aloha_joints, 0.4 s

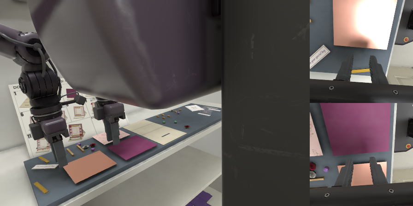R joints 87 25 -107 108 -73 -8 83, 389 -57 977, 0 1 -100, -100 1 0, 30. L joints 97 30 -118 114 -63 -4 81, 388 102 977, 0 -3 -100, -100 -1 0, 30. Torso joints 862. Base. Camera -131 188 1221, 75 -62 -24, -65 -75 -8
[1.687, 0.532, -2.064, 1.986, -1.105, -0.078, 1.415, 0.27, 1.527, 0.438, -1.867, 1.892, -1.266, -0.139, 1.445, 0.28, 0.862, 0.000, 0.000, 0.000]

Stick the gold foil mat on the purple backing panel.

[1.693, 0.563, -2.073, 1.991, -1.105, -0.080, 1.387, 0.27, 1.524, 0.407, -1.858, 1.865, -1.269, -0.135, 1.451, 0.28, 0.862, 0.000, 0.000, 0.000]
